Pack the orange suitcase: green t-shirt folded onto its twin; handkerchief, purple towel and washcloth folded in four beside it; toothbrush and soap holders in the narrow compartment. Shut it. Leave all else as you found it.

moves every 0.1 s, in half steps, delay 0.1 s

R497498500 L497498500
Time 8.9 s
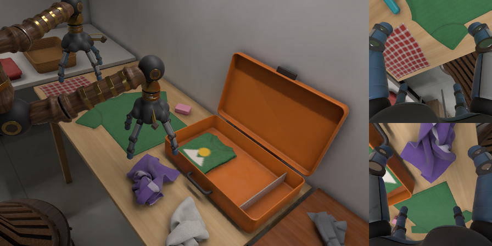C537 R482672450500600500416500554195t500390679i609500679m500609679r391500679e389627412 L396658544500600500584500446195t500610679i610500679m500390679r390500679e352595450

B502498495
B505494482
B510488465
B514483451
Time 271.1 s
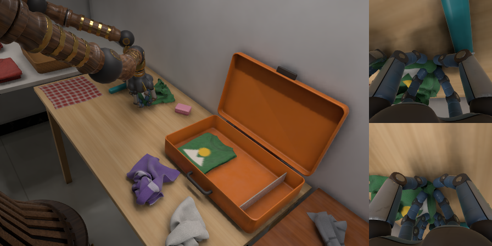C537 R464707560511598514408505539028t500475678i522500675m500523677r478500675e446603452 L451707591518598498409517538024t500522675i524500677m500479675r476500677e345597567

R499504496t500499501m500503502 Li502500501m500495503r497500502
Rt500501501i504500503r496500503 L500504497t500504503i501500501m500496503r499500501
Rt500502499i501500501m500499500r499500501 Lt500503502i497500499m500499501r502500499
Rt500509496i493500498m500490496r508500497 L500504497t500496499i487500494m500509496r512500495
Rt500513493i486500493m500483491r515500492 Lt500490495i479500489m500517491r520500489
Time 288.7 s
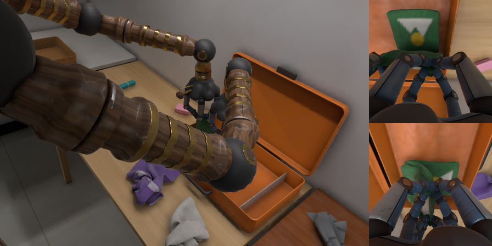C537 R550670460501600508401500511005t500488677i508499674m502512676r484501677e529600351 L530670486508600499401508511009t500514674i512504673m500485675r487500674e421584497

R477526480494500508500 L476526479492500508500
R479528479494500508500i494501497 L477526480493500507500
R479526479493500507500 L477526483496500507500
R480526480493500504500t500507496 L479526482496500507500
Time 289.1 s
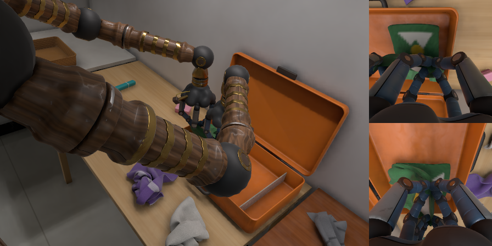C537 R546676455495600503401494511005t500488677i509499674m502512677r484501678e527603351 L525676481501600494401502510009t500514674i512504673m500486674r487500674e421588495

R480528483493498504500 L480530480497500508500
R482530482493498504500 L482530482499502507500
R482532482494500503500 L483530483500502506500e513506487
R483532483493500501500 L483530483500500506500
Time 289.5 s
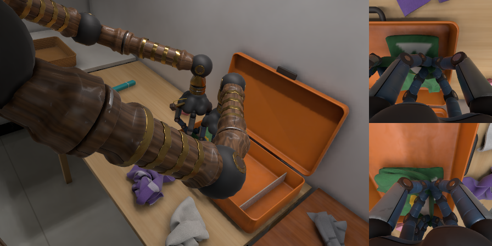C537 R541683451491600498401492511005t500488677i509499674m502512677r484501678e525605351 L520683478496600492401497511009t500514674i512505673m500486674r487500674e421591492

R486528483 L483530483500500506500
R484528484496500501500 L484528484500500506500
R486526486e496502507 L487524487
R489522489497500500500 L490520490500500503500
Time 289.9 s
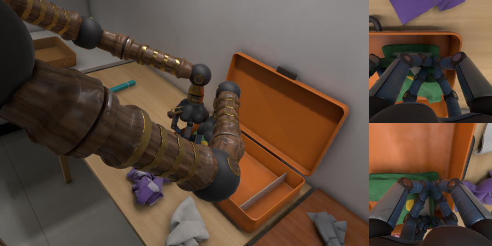C537 R538690448490599494401491511005t500488677i509499674m502512677r484501678e522607351 L517690474492599492401493511009t500514674i512505673m500486674r487500674e422593490

R492516492t500508495i492501495m498487492r515499491 L492516492
R493512493t500507496i494501496m498488493r514499492 L492512492
R497506494 L494508494
Rr514499493
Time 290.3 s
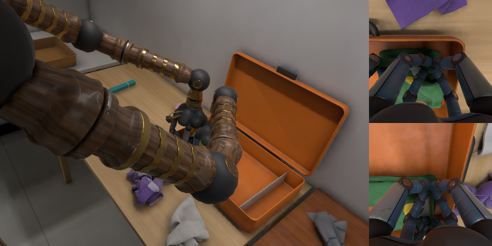C537 R537694447490599493401491511005t500488677i509499674m502512677r484501678e521608350 L516694473491599492401492511009t500514674i512505673m500486674r487500674e422595488

hold
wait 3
L496498501
hold
hold
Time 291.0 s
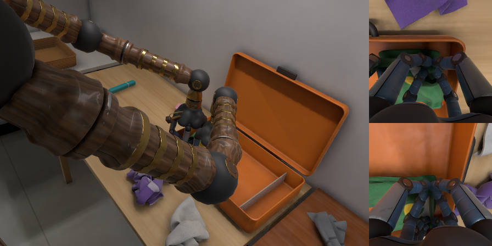C537 R537694447490599493401491511005t500488677i509499674m503512677r484501678e521608350 L516694473491599492401492511009t500514674i512505673m500486674r487500674e422595488

Rt500508495i492501495m497487492r515499491
Rt500505497i495501497m497490494r512499493 Lt500490494i483495489m500520488r518500488
Rt500496499i505501501m498501498r502499497 Lt500500499i497495497m500506496r505500496
R497498497499500499500t500487501i516501504m498512501r491499500 Lt500510504i511495504m500491503r490500503
Rt500485502i519501505m498515502r489500501 Lt500513505i516495505m500487504r486500505
R499498499t500488502m498515503r488500502 Lt500514505i516496505m499486504r485500505
Rt500495502m499508502r493500502 Lt500506502i510499503m499492503r491500503
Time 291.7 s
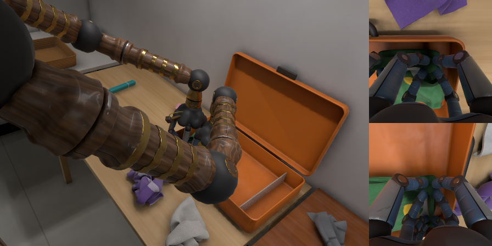C537 R537694447491599493401492511025t500477678i521500677m501521677r478500677e521608350 L516694473491599492401492511024t500523677i520501676m500479677r479500676e422595488

Rt500499501m499502501r498500501 Lt500501500i503500501m500498501r497500501
Li499500500
Rm500499500 Lr501500500
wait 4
R497498500
hold
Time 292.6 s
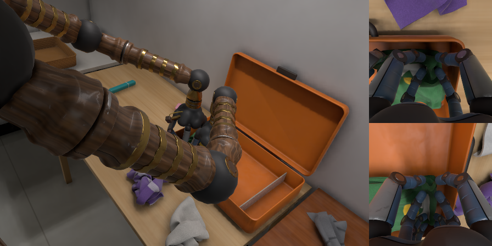C537 R537694447491599492401492511037t500472679i528500679m500528679r472500679e521608351 L516694473491599492401492511037t500528679i528500679m500472679r472500679e422595488

R497498500
hold
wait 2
R499496499 L497496497i501500500r499500500
R497484497t500498500i502500500m500502500r498500500 L497484497t500502500i502500500m500498500r498500500
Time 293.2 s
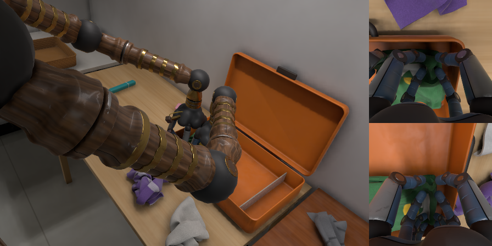C537 R536694447491599492401492511037t500472679i528500679m500528679r472500679e521608351 L516694473491599492401492511037t500528679i528500679m500472679r472500679e422595488

R499470496501500499500 L497470500501500499500
R499454493503500497500 L494454500503500497500e493482518
R499444490504500496500 L490444499504500496500e487478524
R494438486504500496500 L484436499504500496500
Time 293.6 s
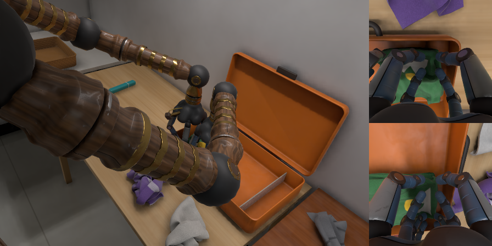C537 R536688446492599494401493511040t500470679i530500679m500530679r470500679e523608348 L515688473492599493401493511040t500530679i530500679m500470679r470500679e420593491

R493436482504500496500 L479434499504500496500
R487436473503500494500 L469436497504500496500
R483438466501500496500 L460438497503500497500
R480442460503500497500e511500466 L453442496503500497500e460484528
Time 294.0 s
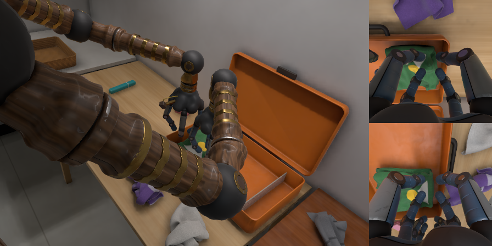C537 R535674443496600498401497511040t500470679i530500679m500530679r470500679e525609340 L511674473496600497401497511040t500530679i530500679m500470679r470500679e412590498

R480450460503500497500 L452448494504500496500
R483462466500500497500 L458460494503500497500
R484474473500500497500 L469474497
R491488486 L484488499
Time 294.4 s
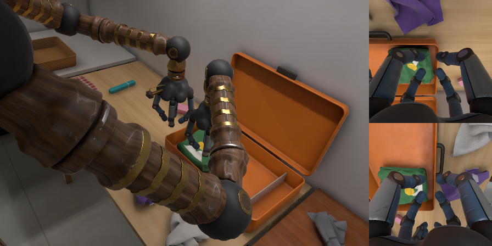C537 R531663435500600500401500511040t500470679i530500679m500530679r470500679e526610332 L501663472500600500401500511040t500530679i530500679m500470679r470500679e401588504

L494496500
L499498499500500500500
hold
R497498497
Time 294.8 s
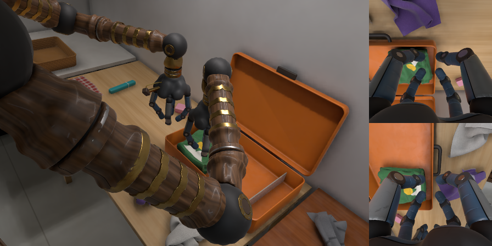C537 R531662433500600500401500511040t500470679i530500679m500530679r470500679e525610330 L499661472500600500401500510040t500530679i530500679m500470679r470500679e400588504

hold
hold
B500502500
B500507500
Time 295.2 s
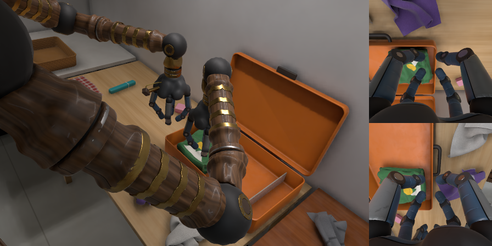C537 R530662433500600500401500511040t500470679i530500679m500530679r470500679e525610330 L499661472500600500401500511040t500530679i530500679m500470679r470500679e399588504

B500514500
B500522500
B499529500
B499535499
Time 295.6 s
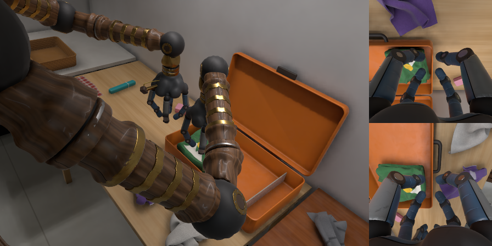C537 R527662437500600501401500511040t500470679i530500679m500530679r470500679e522610335 L496661476500600500401500511040t500530679i530500679m500470679r470500679e396588509

B499541499
B500547500
B500552500
B499556499
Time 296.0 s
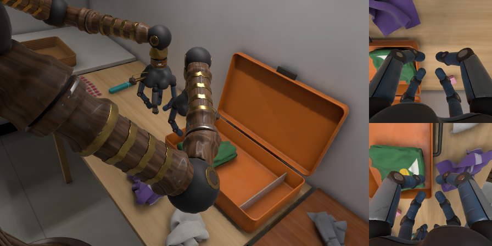C537 R515662451500600500401500511040t500470679i530500679m500530679r470500679e510610349 L484661490500600500401500511040t500530679i530500679m500470679r470500679e384588523

B499559499
B499562500
B499564500
B499565499
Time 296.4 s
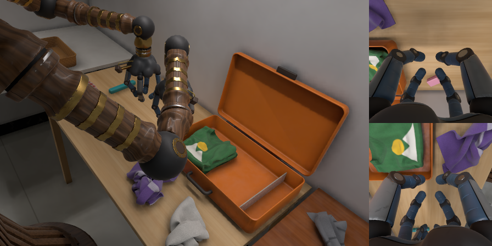C537 R499662471500600500401500511040t500470679i530500679m500530679r470500679e493610369 L467661510500600500401500511040t500530679i530500679m500470679r470500679e368588543

B499565499
B499565499
B499563500
B499560500
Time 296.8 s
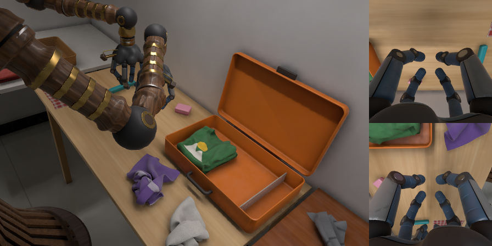C537 R480662494500600500401500512040t500470679i530500679m500530679r470500679e475610391 L449661533500600500401500511040t500530679i530500679m500470679r470500679e350588565

B499557499
B499554499
B499549500
B500543500
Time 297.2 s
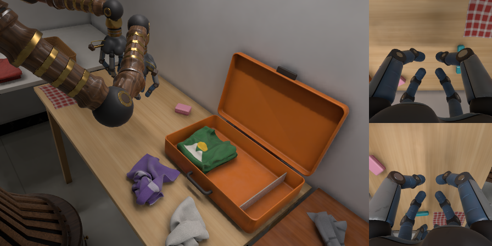C537 R464662514500600500401500512040t500470679i530500679m500530679r470500679e458610411 L433661553500600500401500511040t500530679i530500679m500470679r470500679e334588585

B500538500
B500532500
B499525499
B499517499
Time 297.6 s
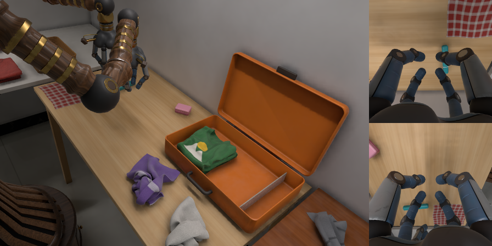C537 R453662527500600500401500512040t500470679i530500679m500530679r470500679e447610424 L422662566500600500401500511040t500530679i530500679m500470679r470500679e323588599

B500510500
hold
hold
hold
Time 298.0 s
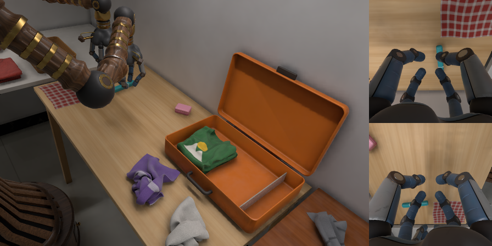C537 R450662531501600500401500512040t500470679i530500679m500530679r470500679e444610428 L418661570500600500401500511040t500530679i530500679m500470679r470500679e320588603

hold
hold
R490500510 L484498499t500501500i501500500m500499500r499500500
R484504524t500495500i505500500m500505500r495500500 L472500497t500505500i505500500m500495500r495500500
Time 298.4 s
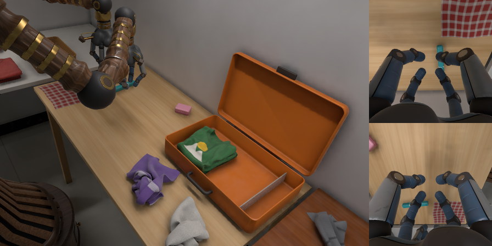C537 R450662531500600500401500512040t500470679i530500679m500530679r470500679e444610428 L419661570500600500401500511040t500530679i530500679m500470679r470500679e320588603

R477508537 L460502494
R470510544 L450502493
R463514554 L441506494
R458516562 L434510493
